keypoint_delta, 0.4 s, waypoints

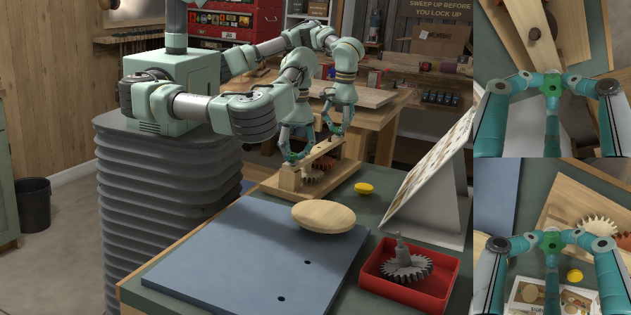R 165 435 1190, 0 100 0, 65 0 76, 23, tips 0 -19 146, 17 10 146, -17 10 145. L 343 435 1445, 0 100 0, -92 0 40, 23, tips 0 20 145, 17 -10 145, -17 -9 145. Base. Camera 565, 1 35 94, 100 -4 0

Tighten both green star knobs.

R500499501509500481492501517t500493500i506504500m494504500 L499498500487501485516501513t500507500i506496500m494495500 B500500500
